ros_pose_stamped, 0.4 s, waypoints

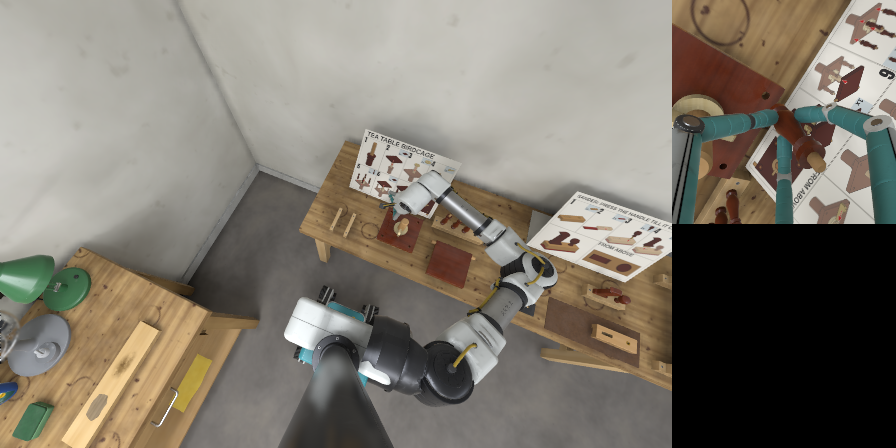R 561 -36 974, 35 10 -93, 94 1 35, 20, tips 0 -13 199, 16 10 199, -15 9 199. Base. Camera 30 15 1983, 33 14 -93, 38 -93 0
pose: {position: {x: 0.5614, y: -0.0355, z: 0.9744}, orientation: {x: 0.686, y: 0.703, z: 0.163, w: 0.092}}
gripper: {position: 0.0197}
thumb: {thumb_x: 0.0000, thumb_y: -0.0131, thumb_z: 0.1987}
index: {index_x: 0.0155, index_y: 0.0095, index_z: 0.1990}
middle: {middle_x: -0.0149, middle_y: 0.0091, middle_z: 0.1993}
base: {forward: 0.0000, left: 0.0000, turn_left: 0.000}

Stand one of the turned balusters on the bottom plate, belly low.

pose: {position: {x: 0.5604, y: -0.0316, z: 0.9561}, orientation: {x: 0.679, y: 0.709, z: 0.166, w: 0.090}}
gripper: {position: 0.0055}
thumb: {thumb_x: 0.0000, thumb_y: -0.0013, thumb_z: 0.1945}
index: {index_x: -0.0025, index_y: 0.0007, index_z: 0.1920}
middle: {middle_x: 0.0045, middle_y: 0.0006, middle_z: 0.1915}
base: {forward: 0.0000, left: 0.0004, turn_left: 0.000}
